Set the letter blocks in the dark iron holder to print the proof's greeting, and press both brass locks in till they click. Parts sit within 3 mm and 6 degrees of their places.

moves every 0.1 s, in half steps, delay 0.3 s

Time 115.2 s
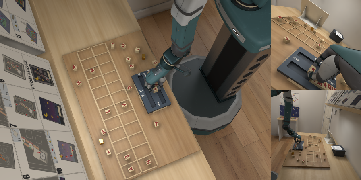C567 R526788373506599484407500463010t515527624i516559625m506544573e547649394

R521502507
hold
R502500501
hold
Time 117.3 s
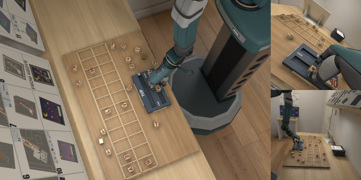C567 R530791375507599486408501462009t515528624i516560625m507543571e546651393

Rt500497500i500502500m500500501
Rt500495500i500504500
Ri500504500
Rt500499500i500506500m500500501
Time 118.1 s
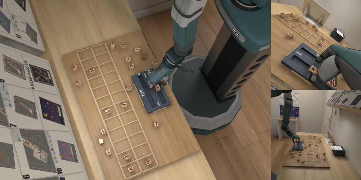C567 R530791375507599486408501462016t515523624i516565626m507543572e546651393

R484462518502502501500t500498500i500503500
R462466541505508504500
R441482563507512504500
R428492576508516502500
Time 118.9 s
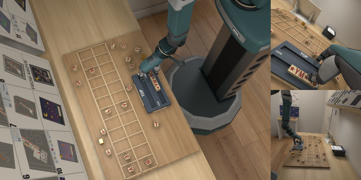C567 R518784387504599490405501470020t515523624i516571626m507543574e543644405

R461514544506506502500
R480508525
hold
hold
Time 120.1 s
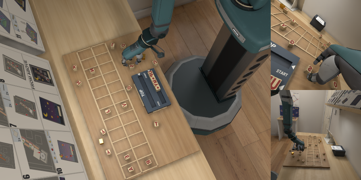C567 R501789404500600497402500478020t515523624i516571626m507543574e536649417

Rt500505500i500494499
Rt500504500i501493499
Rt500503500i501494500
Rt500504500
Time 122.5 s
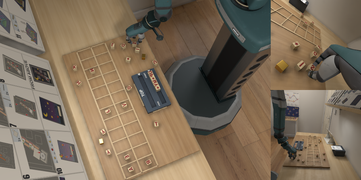C567 R504792435499600502400499499008t515530624i515562625m507544571e532652438

R503504497536452511500
R504506495537454516500
R506506495536458519500
R505504497533464521500
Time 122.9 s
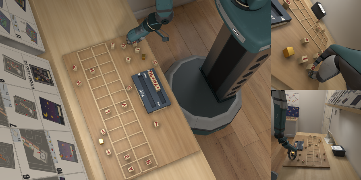C567 R504793435489596525407499465008t515530624i515562625m507544571e532653435

R504506499528472519500t500502500
R503504499515484511500t500501500i500499500
R500502500505494504500t500499500i500501500
R500500500t500497500i500504500
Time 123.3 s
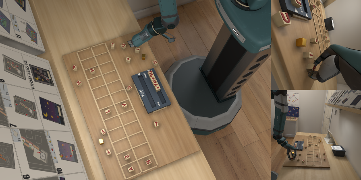C567 R504793435466584542421499438008t515530624i515562625m507544571e530659433

Rt500495500i500505500
Rt501494500i500508500m500500502
hold
Rt500498500
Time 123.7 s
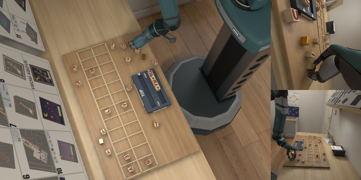C567 R504793435462581544424500435012t515527624i515564625m507544571e529662432

Rm499500502
hold
R500498500
R500486500496504499500
R499472502492510493500
R497474503479522485500
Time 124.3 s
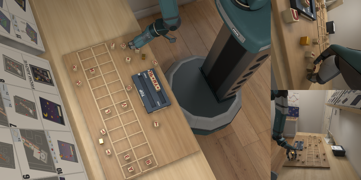C567 R504793435462581544424500435020t515522625i516571625m506543574e529661432

R494482505467536479500
R492488506461546477500
R494488505460550481500
R496490505460550486500
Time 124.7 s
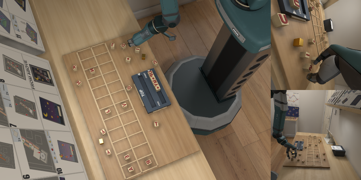C567 R504789435470586540419499441020t515522625i516571625m506543574e531655433

R498492506463552491500
R503492505462552494500
R505494506463554497500
R507498504462552501500
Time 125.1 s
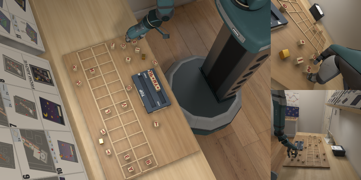C567 R504788435493598519403499474020t515522625i516571625m506543574e534648436

R509500505463554505500
R511500505462552509500
R511502504462550513500
R512504502462548520500
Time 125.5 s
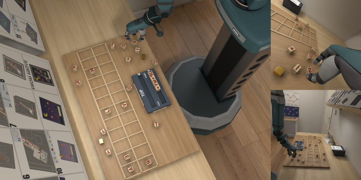C567 R505786435498600492401499513020t515522625i516571625m506543574e535646439

R514506502462544522500
R510506503468536522500
R508506502476524518500
R506504502488512511500
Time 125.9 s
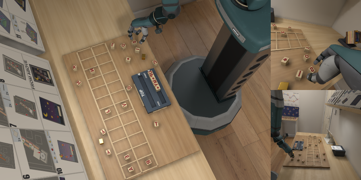C567 R507786434481593468413499549020t515522625i516571625m506543574e533652441

hold
hold
R500500500500500500500
R497502501498502499500t500502500i500499500
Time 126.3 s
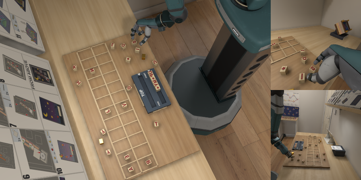C567 R508787434463583457424500565020t515522625i516571625m506543574e529660442

R492506506496504501500t500504499i500497499m500500499
R486510510494508505500t500501500i499500500m501500500
R489516507i499499500
R495522503m500500501
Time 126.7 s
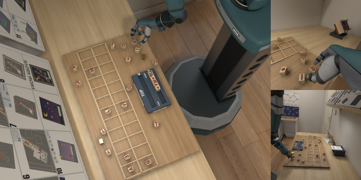C567 R508787435462582457425500566019t515523624i516571625m506543574e529661442

R500522500i500499500
R500518500t500505500i500495500
R500510500
Rt500505500i500495500
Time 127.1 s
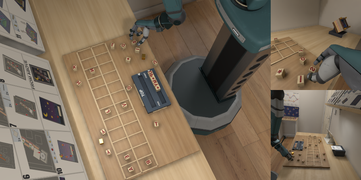C567 R506791436459580456427500568018t515524624i515570625m507543574e528665443

Rt500505500i500495500
Rt500504500i501495500
Rt500504500i501495500
Rt500505500i501495500
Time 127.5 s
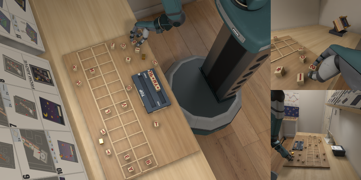C567 R506793436459580456427500568010t515529624i515565625m506543574e527668443

Rt500502499i500498499
Rt500502499i500498499m500500498
R500502500m500500497
R500502500501498498500
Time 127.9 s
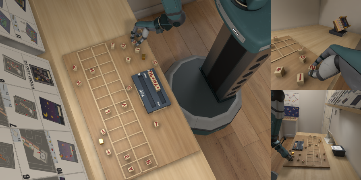C567 R506793436459580456427500568005t515532625i516561626m506543575e527668443

R498500499511490491500m500500498
R496498499522478482500
R494498498530468478500
R494498498534460477500
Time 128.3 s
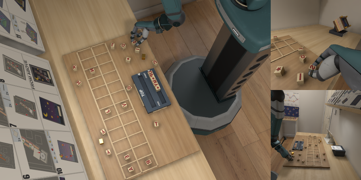C567 R506793436461581457426500567005t515532624i516561625m506544572e527667443

R495498496536456480500
R497498497537454482500
R497498497536452486500
R497500495535450490500
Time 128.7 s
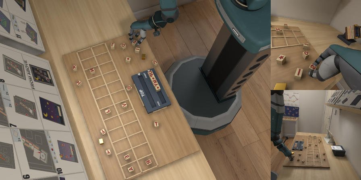C567 R505793436484594471412499547005t515532624i516561625m506544571e530659442

R498502493535450496500
R500502494534450498500
R500502494535450501500
R502502494536450505500
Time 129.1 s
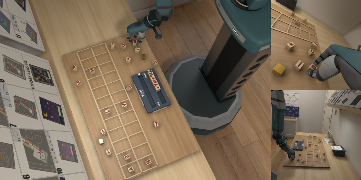C567 R505794436499600494401500512005t515532624i516561625m506544571e532653440

R502502494535452509500
R504504495536452511500
R506506495537454516500
R506504495536456519500
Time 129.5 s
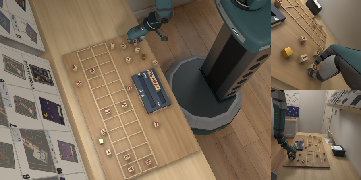C567 R505794436494598520403499475005t515532624i516561625m506544571e532653437

R505504497533464521500
R504504499528472519500m500500499
R503504499515484511500t500501500i500499500
Rt500499500i500501500m500500501
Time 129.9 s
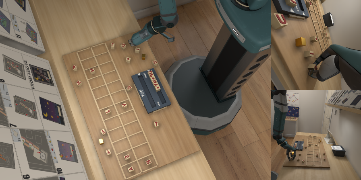C567 R506794436473588539417499444005t515532624i516561625m506544571e530658434

Rt500497500i500503500m500500501
R500500500499500502500t500495500i500506500
Rt500493500i499508500m500500501
R500500500500500500500m500500502
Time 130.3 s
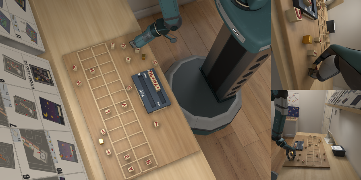C567 R506795436463581544423500436006t515531624i516561626m506544571e528663433

hold
Ri500501500
Rm500500501
R500498500t500498500i500502500
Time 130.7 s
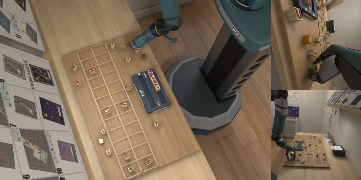C567 R506795436462581544423499436017t515525624i515569626m506544573e528663433

R500484500495504496500
R497470501488512492500i500501500
R494472505476526484500
R494482505465538477500
R494486506459548477500
R496488507458552481500
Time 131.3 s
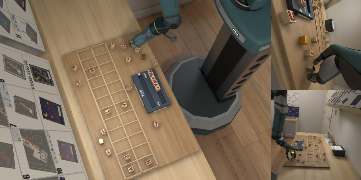C567 R505791436466584542421499439020t515523624i515571626m506544574e530658433

R498488506460554488500
R500488506461556492500
R504492508459558496500
R508494507460558500500
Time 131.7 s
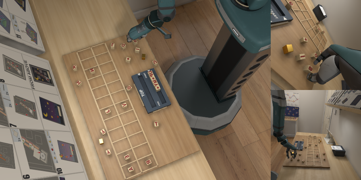C567 R505789436492597524405499469020t515523624i515571626m506544574e534649436

R510496507461556505500
R512498508462556509500
R515502507460554515500
R515502505459554519500
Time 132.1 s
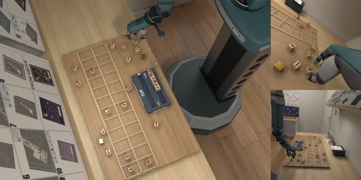C567 R507787436499600495401500511020t515523624i515571626m506544574e535647440

R515504505459550525500
R515506505460544527500
R516508503466536527500
R510508501474524523500
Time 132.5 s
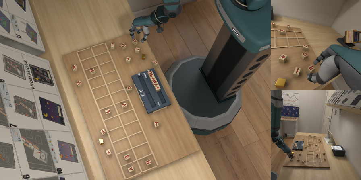C567 R509786436482593469413500550020t515523624i515571626m506544574e533651442

R506506502487512515500
R502502501496504505500
hold
hold
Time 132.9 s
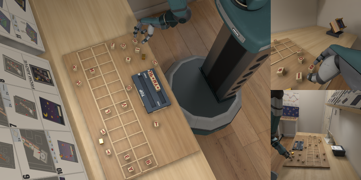C567 R511787436456578455430501571020t515523624i515571626m506544574e528664444

R500500500500500500500
hold
R491502501
R474506502
R472512504
R485518502
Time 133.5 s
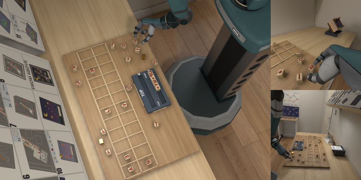C567 R511787437453576455431501572020t515523624i515571626m506544574e527666444

R497518501
R500516500
R500512500t500505500i500494500
hold
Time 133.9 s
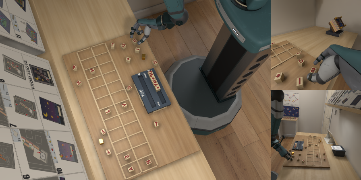C567 R506790437453576455431501572020t515523624i515571626m506544574e527668444

Rt500505500i500494500
R499500502t500505500i500494500
Rt500504500i500494500
Rt500504500i500494500
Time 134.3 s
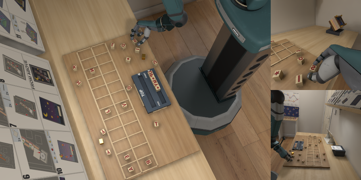C567 R506792437453576455431501572015t515526624i515567626m506544574e527670444

Rt500501499i500497499
Rt500502499i500497498m500500498
Rm500500497
Ri500498499
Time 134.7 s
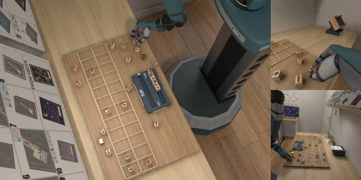C567 R506792437453576455431500573009t515529625i515562626m506544574e527670444

R500500500505496497500
R498500499514488490500
R496498499520480481500
R496498499526474477500
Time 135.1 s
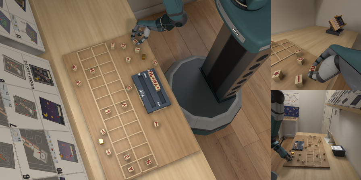C567 R506792437453576455431500573009t515529624i515561625m507544572e527670444

R496496499528468477500
R497496497529466480500
R497498497529464482500
R497500497530464484500
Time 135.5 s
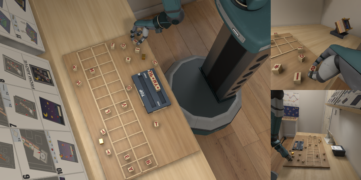C567 R506793437468586461422499563009t515529624i515561625m507544571e528663444

R496498499527464487500
R497498497524468491500
R499486496516478495500
R502466494507490498500
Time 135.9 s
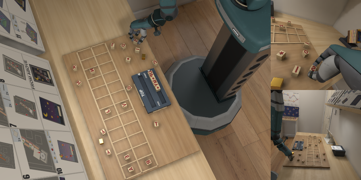C567 R506793437489596476408499540009t515529624i515561625m507544571e531656442

R510456476500494500500
R522460444497486501500
R530472417498480499500
R534482404498476499500
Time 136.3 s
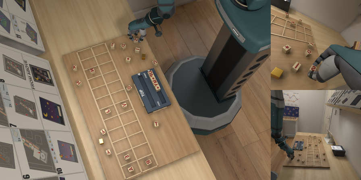C567 R506789437496599487403500524009t515529624i515561625m507544571e533650441

R537488401496474499500
R537488401496474501500
R538488399496474501500
R536494398496472499500
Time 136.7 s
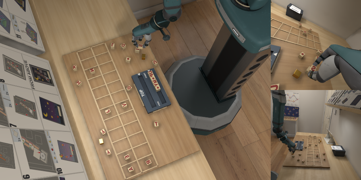C567 R512783422498599485401499511009t515529624i515561625m507544571e537643430

R538502397496472499500
R538508397496472499500
R538512399496472499500
R537512401496472499500
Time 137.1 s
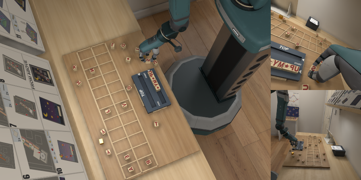C567 R520781402501599483400499491009t515529624i515561625m507544571e541642415

R534512410496476499500
R528512429498482499500
R519510453498490499500
R509504478498496499500
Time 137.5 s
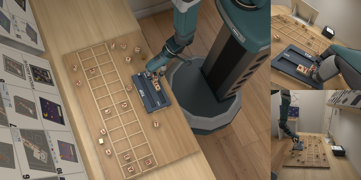C567 R528783381505598483404500471009t515529624i515561625m507544571e547644399

hold
hold
hold
hold
